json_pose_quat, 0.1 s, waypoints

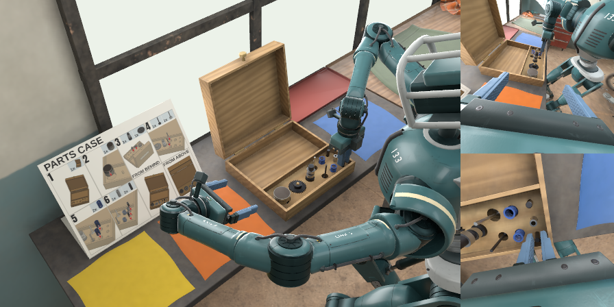R 276 -123 851, 0 0 -100, -39 -92 0, 15. L 469 245 981, -38 -85 -37, -91 41 0, 110. Base. Camera 99 956 1907, 34 -63 -69, -90 -43 -5
{"right": {"position": [0.276, -0.123, 0.851], "rotation": [0.002, -0.979, 0.201, 0.001], "gripper": 0.015}, "left": {"position": [0.469, 0.245, 0.981], "rotation": [0.469, 0.451, -0.695, 0.306], "gripper": 0.110}, "base": [0.000, 0.000, 0.000]}

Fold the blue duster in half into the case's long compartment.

{"right": {"position": [0.276, -0.123, 0.859], "rotation": [0.003, -0.979, 0.202, 0.001]}, "left": {"position": [0.469, 0.240, 0.982], "rotation": [0.468, 0.450, -0.697, 0.305]}}
